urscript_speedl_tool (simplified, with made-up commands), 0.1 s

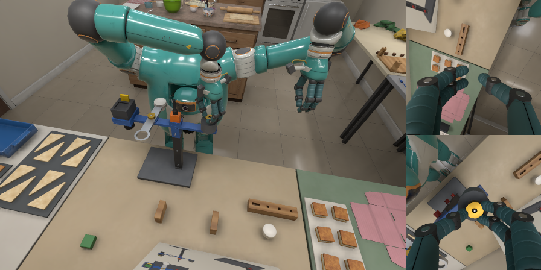R 36 451 510, 2 100 0, 67 -1 -74, 15, tips 0 -16 144, 12 19 146, -12 13 145. L 324 383 499, 2 98 -20, -7 20 98, 15, tips 0 16 145, 12 -16 147, -12 -16 147. Base. Camera 805, 3 73 68, 100 -4 0

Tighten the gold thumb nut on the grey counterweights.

right: speedl(in_tool([0.001, -0.007, -0.003, 0.00, 0.00, 2.20]), a=5)
right: rq_move(254)
right: set_thumb([0.000, 0.000, 0.000])
right: set_index([0.000, 0.000, 0.000])
right: set_middle([0.000, 0.000, 0.000])
left: speedl(in_tool([0.000, 0.000, 0.000, 0.00, 0.00, 0.00]), a=5)
left: rq_move(225)
left: set_thumb([0.000, 0.000, 0.000])
left: set_index([0.000, 0.000, 0.000])
left: set_middle([0.000, 0.000, 0.000])
set_base([0.000, 0.000, 0.00])
